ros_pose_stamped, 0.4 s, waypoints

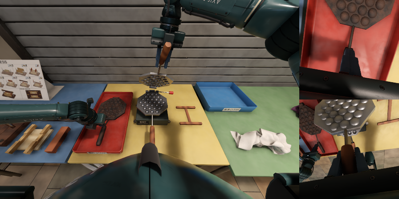R 511 -49 377, -10 13 -99, -2 -99 -13, 26. L 411 270 72, 30 0 -95, -1 -100 -1, 0. Base. Head 0 45. Camera 112 0 567, 71 0 -70, 0 -100 0
right_pose: {position: {x: 0.5105, y: -0.0494, z: 0.3772}, orientation: {x: -0.997, y: 0.004, z: 0.049, w: 0.064}}
right_gripper: {position: 0.0257}
left_pose: {position: {x: 0.4111, y: 0.2701, z: 0.0723}, orientation: {x: -0.989, y: 0.007, z: -0.150, w: 0.003}}
left_gripper: {position: 0.0000}
base: {forward: 0.0000, left: 0.0000, turn_left: 0.000}
head: {pan: 0.000, tilt: 0.781}

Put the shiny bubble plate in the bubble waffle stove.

right_pose: {position: {x: 0.5103, y: -0.0443, z: 0.3847}, orientation: {x: -0.998, y: 0.005, z: 0.040, w: 0.051}}
right_gripper: {position: 0.0195}
left_pose: {position: {x: 0.4111, y: 0.2698, z: 0.0836}, orientation: {x: -0.989, y: 0.007, z: -0.150, w: 0.003}}
left_gripper: {position: 0.0400}
head: {pan: -0.002, tilt: 0.778}
